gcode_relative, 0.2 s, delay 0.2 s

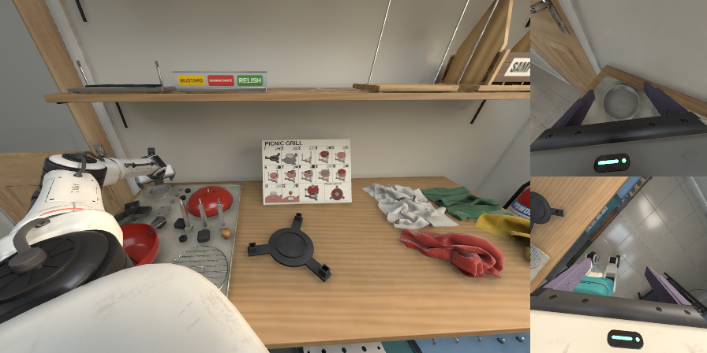R 336 -161 1258, 0 0 -100, 0 -100 0, 128. L 197 978 923, 1 77 -64, 100 -2 0, 116. Base. Head 50 30. Camera 128 69 1380, 56 66 -50, 77 -64 0

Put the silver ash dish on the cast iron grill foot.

T2 G91 G1 X0.1 Y-2.5 Z-16.8
